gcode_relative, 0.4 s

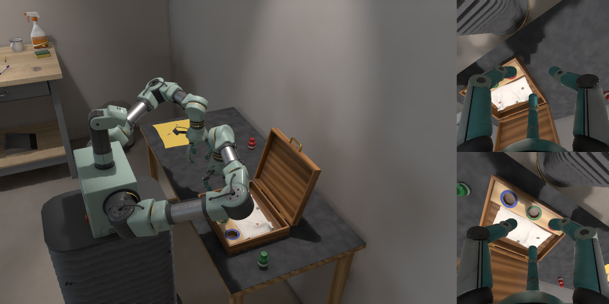R 417 -120 210, 0 0 -100, 0 100 0, 60, tips 0 -38 147, 33 19 146, -33 19 146. L 417 120 210, 0 0 -100, 0 100 0, 61, tips 0 38 147, 33 -19 147, -33 -19 147. Base. Camera -88 -1231 1217, 36 74 -56, 91 -42 3

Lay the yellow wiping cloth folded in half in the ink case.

T1 G91 G1 X0.4 Y-0.1 Z-0.2 A0.0 B0.0 C0.0 S60.3
T2 G91 G1 X0.4 Y-0.1 Z-0.2 A0.0 B0.0 C0.0 S60.5
M100 (base) 5.0 101.9 -0.4
